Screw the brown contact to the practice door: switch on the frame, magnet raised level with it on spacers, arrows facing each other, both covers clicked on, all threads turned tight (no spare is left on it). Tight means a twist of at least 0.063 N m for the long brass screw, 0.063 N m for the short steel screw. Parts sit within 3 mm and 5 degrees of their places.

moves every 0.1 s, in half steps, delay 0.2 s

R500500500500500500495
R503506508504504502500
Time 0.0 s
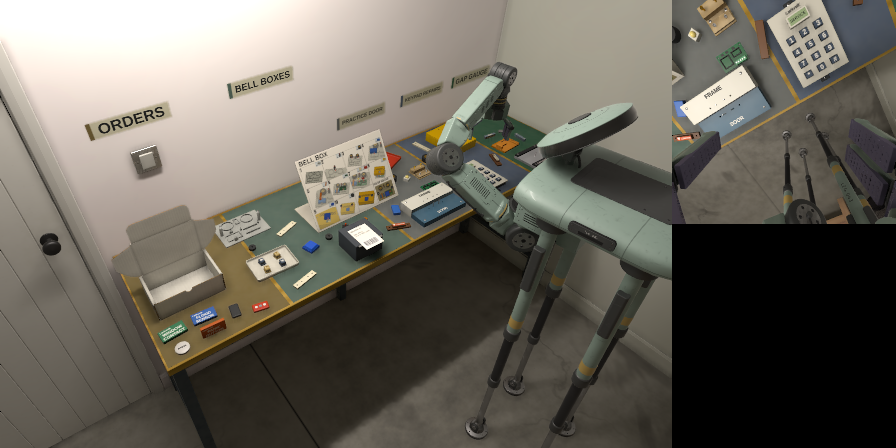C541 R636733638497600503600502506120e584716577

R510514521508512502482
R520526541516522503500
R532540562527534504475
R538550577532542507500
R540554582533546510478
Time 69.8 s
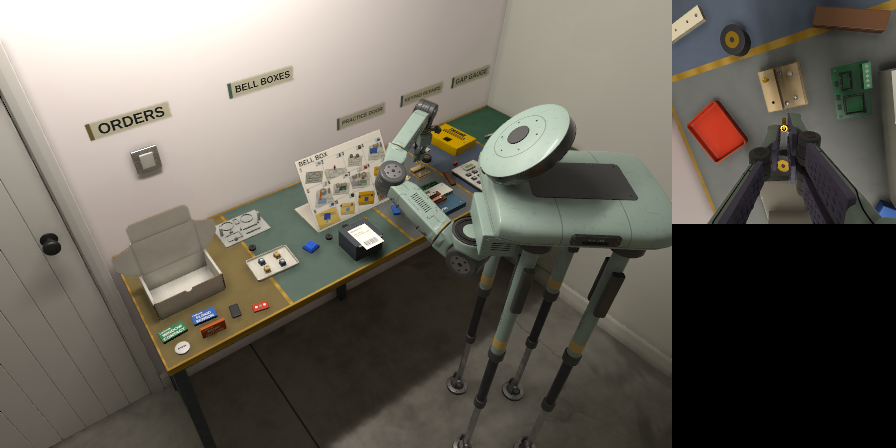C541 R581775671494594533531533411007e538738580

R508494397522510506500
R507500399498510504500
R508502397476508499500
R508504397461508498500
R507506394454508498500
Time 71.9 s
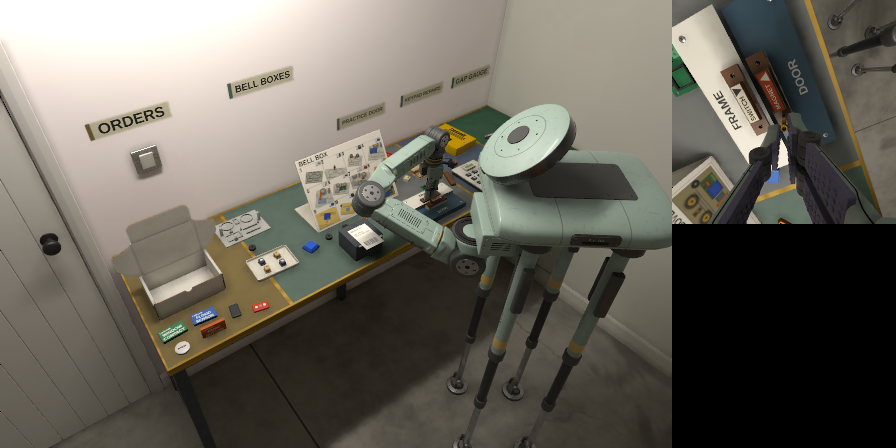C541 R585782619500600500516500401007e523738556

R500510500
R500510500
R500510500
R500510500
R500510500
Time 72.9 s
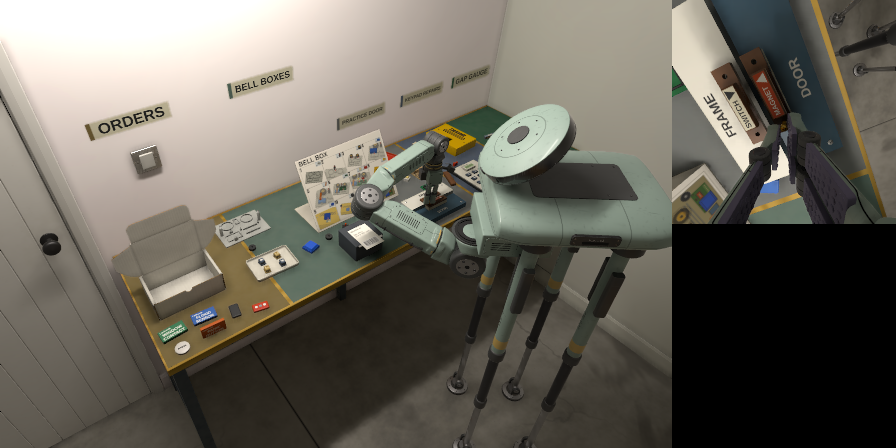C541 R585788619500600500516500401007e522742556

R500510500
R500510500
hold
R500500500
hold
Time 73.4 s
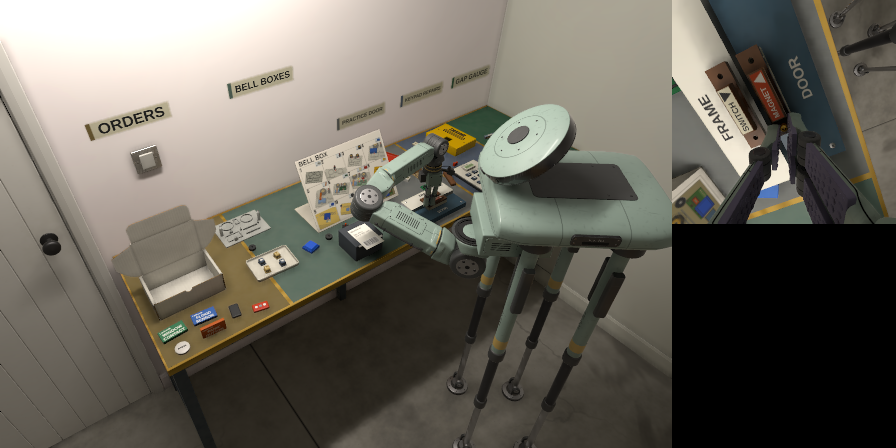C541 R585789619500600500516500401007e521742556

hold
hold
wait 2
R502500501500500500510
R501500503500500500508
hold
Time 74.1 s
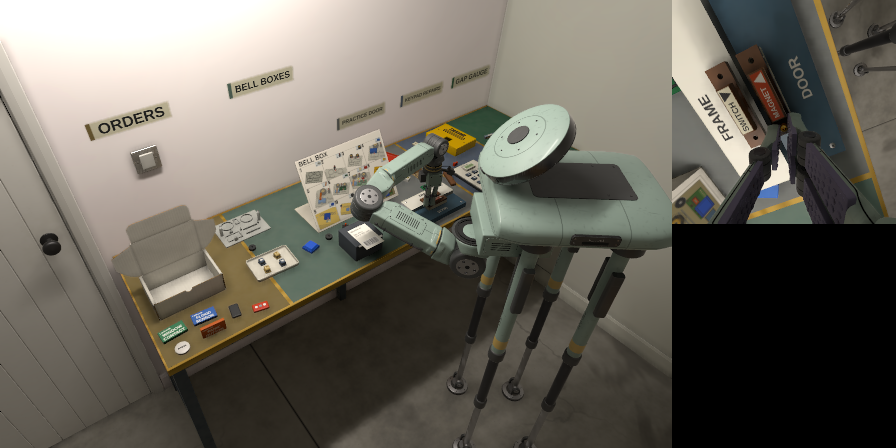C541 R585789619500600500516500401007e522742556

hold
hold
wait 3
R500494500
R500488500
R500478500
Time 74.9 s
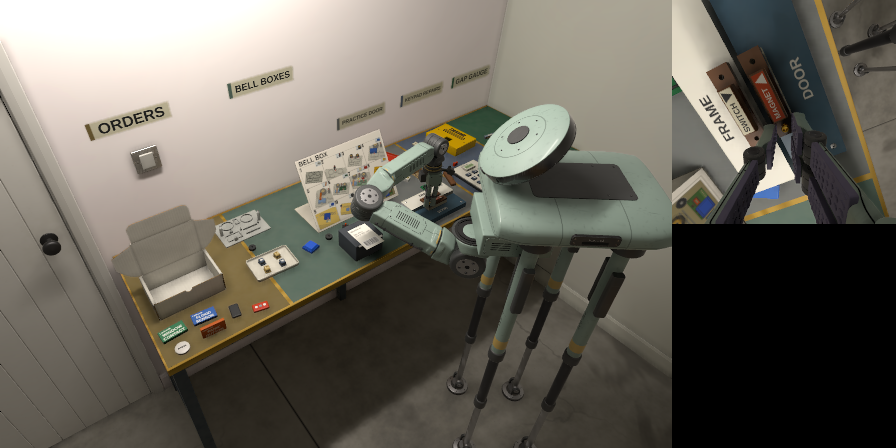C541 R585789619500600500516500401015e522742557

R500472500
R500470509504498500500
R501470525513494502500
R504464551525486503500
R505458576537480502503
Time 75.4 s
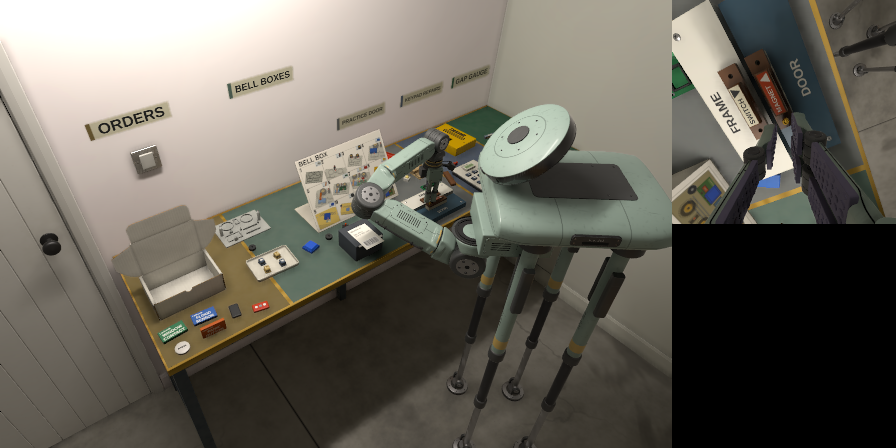C541 R585782622500600504518504402015e523739556

R506464592542478501500e510490512
R505476603546478498500e503526530
R507488608546478493500e501536534
R508494611544478493500e505524531
R506498606527480491500e519512543
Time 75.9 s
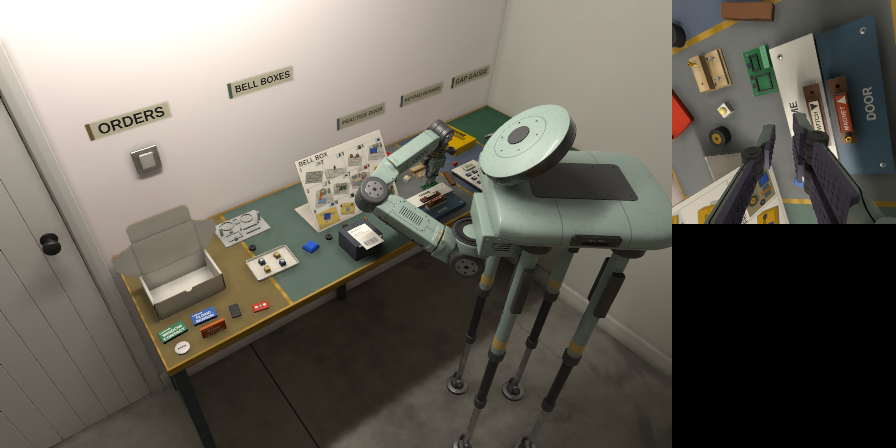C541 R587774644496593536535535413018e525739562

R506502606508480488500e534508562
R505506607487478487500e558504586
R508508602469478487500
R509518591461480488500
R507526581464480491500
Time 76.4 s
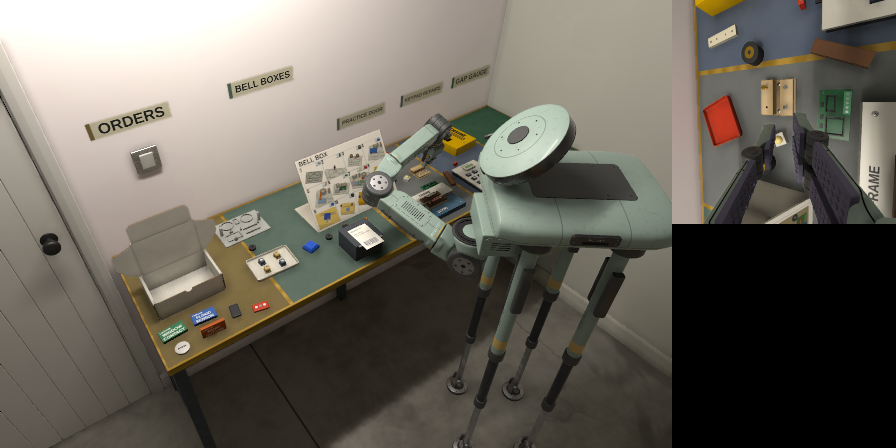C541 R589774675497593538557533425018e538741582

R506536570466482492500
R506546556470484494500
R503552544472484497500
R503548530479488498500
R504542520485492499500
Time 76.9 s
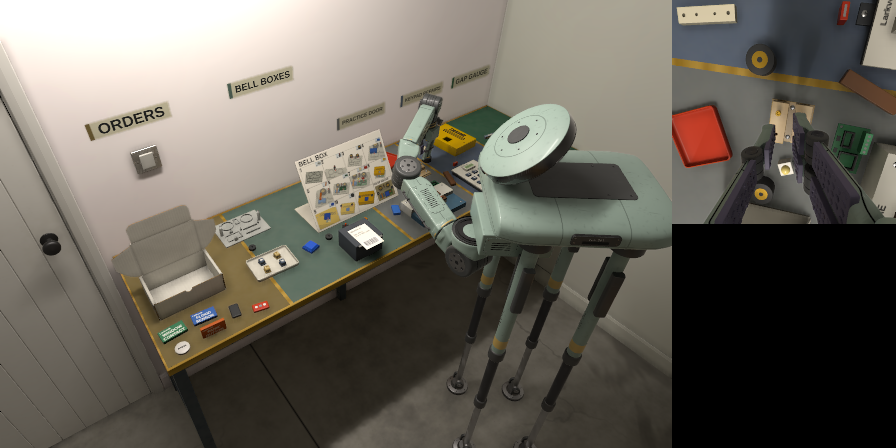C541 R590783691500600510569507428018e567745604

R500526509493494501500
hold
hold
hold
R499506502
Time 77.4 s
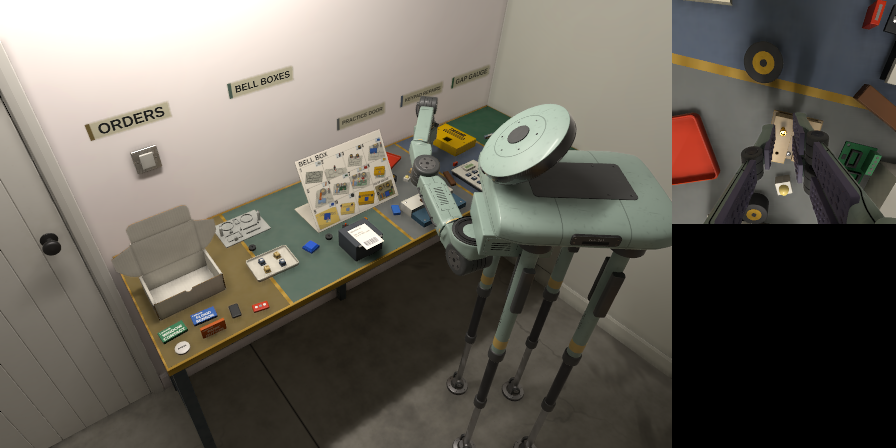C541 R590790695500600500574500432018e576749608

R499510502
R500516500
R500518500
R500514500
R500508500
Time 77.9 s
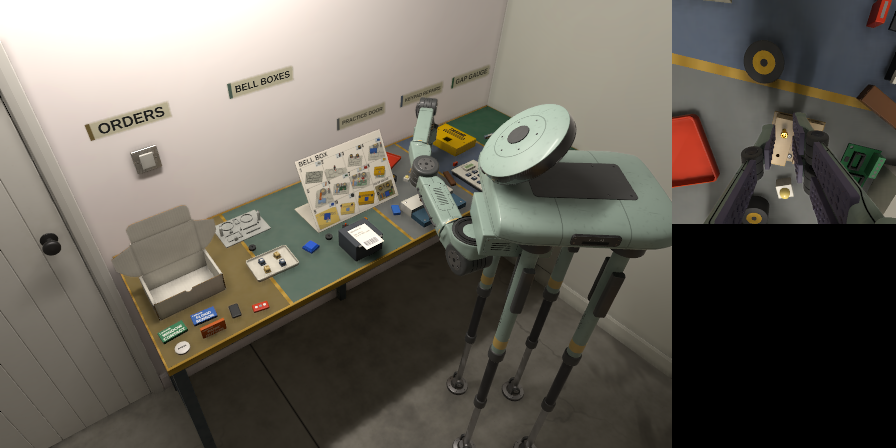C541 R590793695500600500574500432018e575750608

R500504500
hold
R498502499500502500482
hold
R500500500
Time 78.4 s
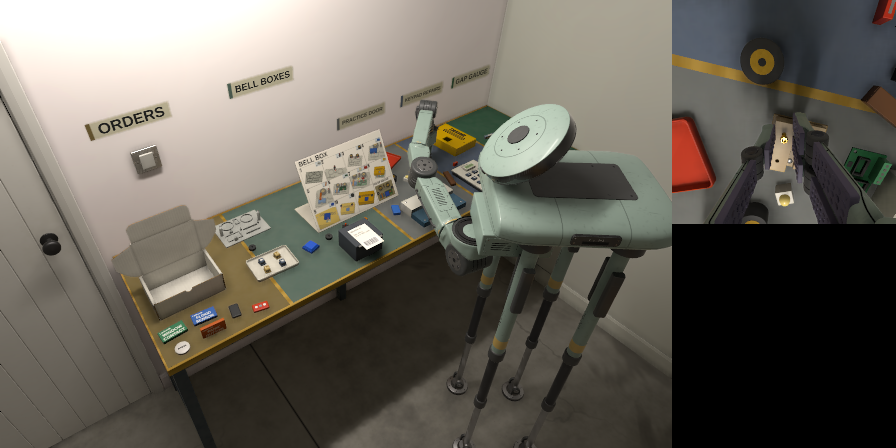C541 R590794695500600500573500432018e574751608

hold
hold
hold
hold
hold
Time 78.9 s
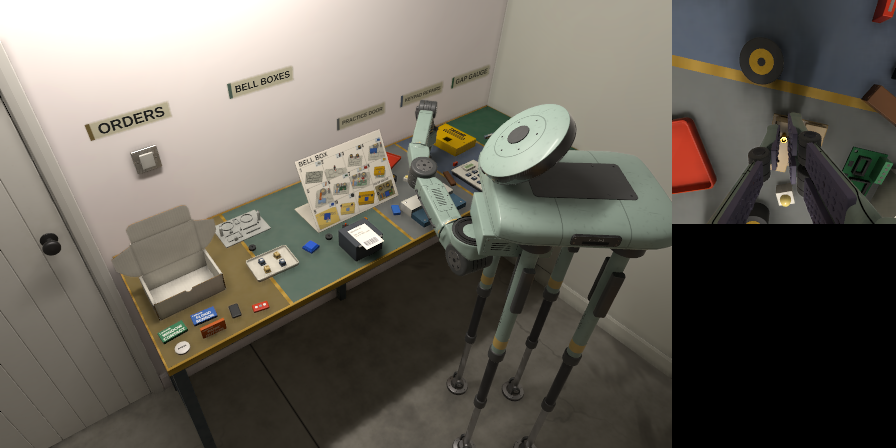C541 R590794695500600500573500432008e574751608

hold
hold
R500482500
R500462496504498502500
R503442484513496502500
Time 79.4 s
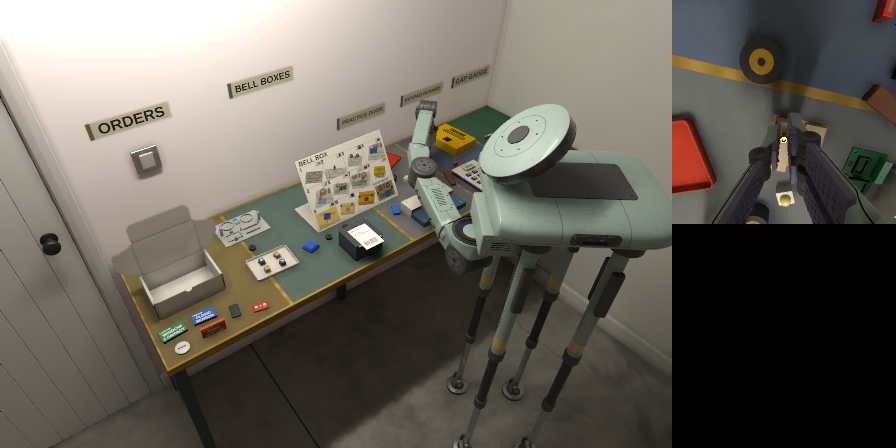C541 R590793695500600500573500432007e575750608

R506430470522496500500
R509438455530494499500
R511456441531494500500
R512468435530494499500
R515478425533494496500e411490423
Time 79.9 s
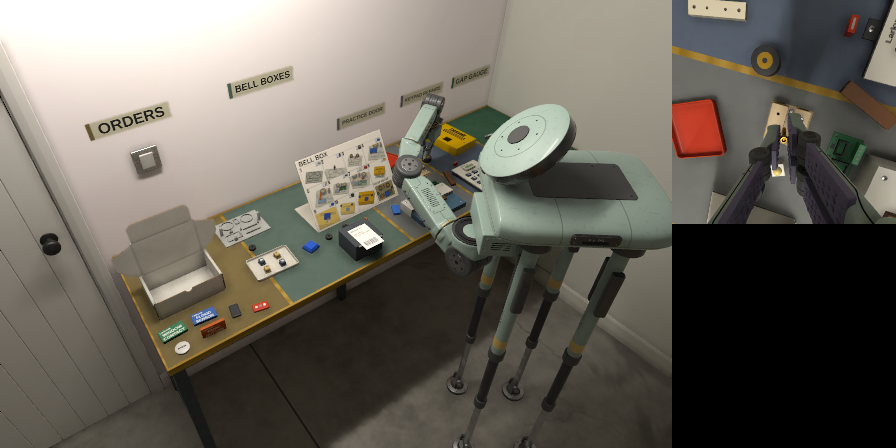C541 R592777684498597525576518438007e553741594

R520484410536494495500e408496410
R520492396521492495500
R522498393496492494500
R523504389474492494500
R521504390458490495500
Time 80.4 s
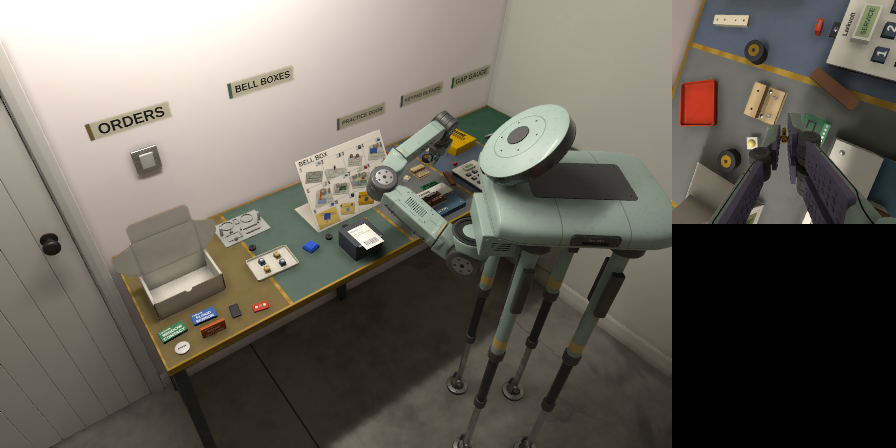C541 R597774660498591542581526447007e534737574

R519508393453490497500
R521516399453492497500
R515522425463494498500
R510524453474496498500
R504518478485498499500
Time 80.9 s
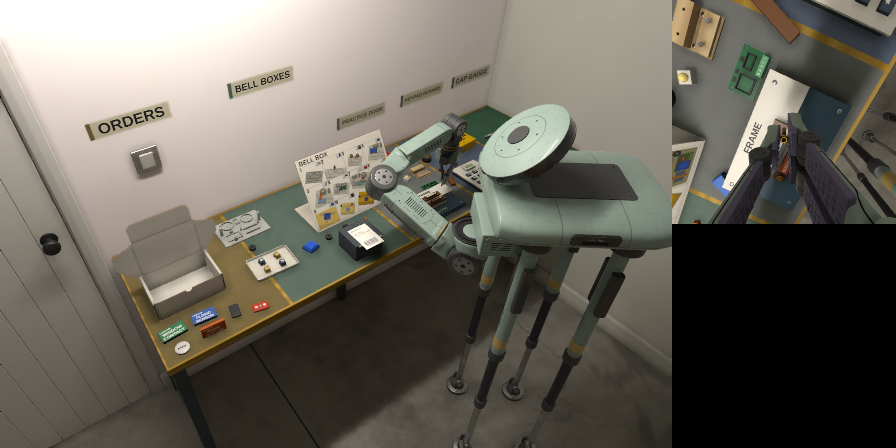C541 R602777634500600507585504448007e534734573

hold
hold
hold
R500504500
R500508500
R500510500e499512506
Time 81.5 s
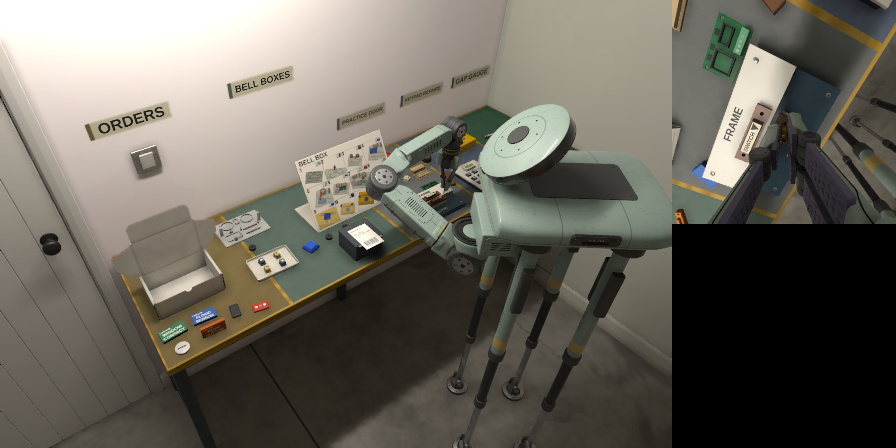C541 R603779631500600500586500449007e535735574

R500510500
R500510500
R500510500
R500510500
R500510500
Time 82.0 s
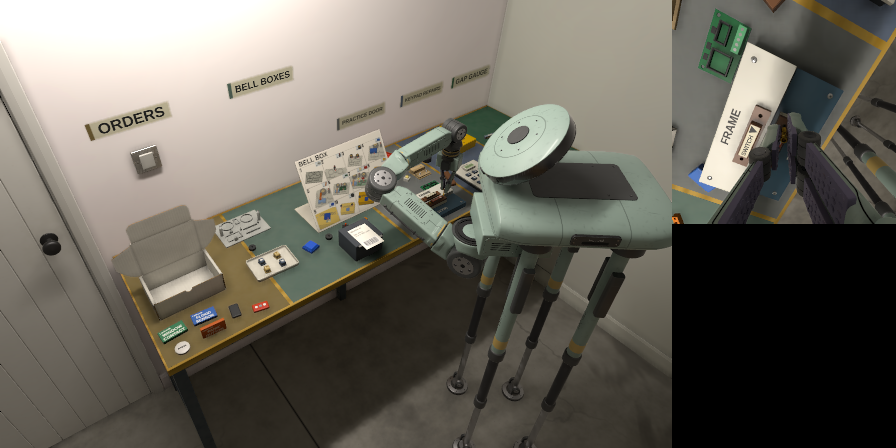C541 R603782631500600500586500449007e534738574

R500510500
R501510498
R500510500
R500510500
R500510500
